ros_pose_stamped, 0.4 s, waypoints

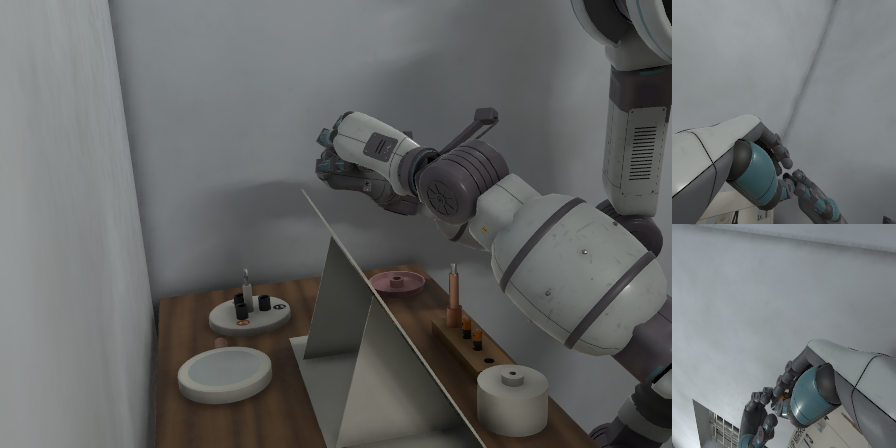R 516 -39 315, -22 91 36, 97 19 12, 1, tips 21 47 153, 34 69 155, 8 69 153. L 501 18 336, 26 -91 -33, -87 -6 -50, 14, tips 22 -42 152, 33 -76 154, 9 -76 154. Base. Camera 386 1074 551, 14 -95 -29, -99 -13 -6
right_pose: {position: {x: 0.5161, y: -0.0393, z: 0.3145}, orientation: {x: -0.321, y: -0.467, z: -0.550, w: 0.613}}
right_gripper: {position: 0.0012}
right_thumb: {thumb_x: 0.0210, thumb_y: 0.0470, thumb_z: 0.1530}
right_index: {index_x: 0.0344, index_y: 0.0686, index_z: 0.1548}
right_middle: {middle_x: 0.0084, middle_y: 0.0687, middle_z: 0.1535}
left_pose: {position: {x: 0.5009, y: 0.0175, z: 0.3359}, orientation: {x: 0.492, y: -0.652, z: 0.538, w: 0.209}}
left_gripper: {position: 0.0140}
left_thumb: {thumb_x: 0.0216, thumb_y: -0.0420, thumb_z: 0.1522}
left_index: {index_x: 0.0334, index_y: -0.0764, index_z: 0.1539}
left_middle: {middle_x: 0.0092, middle_y: -0.0765, middle_z: 0.1537}
base: {forward: 0.0000, left: 0.0000, turn_left: 0.000}

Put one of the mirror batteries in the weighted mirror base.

right_pose: {position: {x: 0.5155, y: -0.0400, z: 0.3150}, orientation: {x: -0.321, y: -0.467, z: -0.550, w: 0.613}}
right_gripper: {position: 0.0000}
right_thumb: {thumb_x: 0.0230, thumb_y: 0.0572, thumb_z: 0.1500}
right_index: {index_x: 0.0324, index_y: 0.0606, index_z: 0.1518}
right_middle: {middle_x: 0.0083, middle_y: 0.0650, middle_z: 0.1526}
left_pose: {position: {x: 0.5053, y: 0.0019, z: 0.3303}, orientation: {x: 0.492, y: -0.652, z: 0.538, w: 0.209}}
left_gripper: {position: 0.0166}
left_thumb: {thumb_x: 0.0213, thumb_y: -0.0395, thumb_z: 0.1527}
left_index: {index_x: 0.0332, index_y: -0.0764, index_z: 0.1550}
left_middle: {middle_x: 0.0090, middle_y: -0.0763, middle_z: 0.1545}
base: {forward: 0.0000, left: -0.0001, turn_left: 0.000}
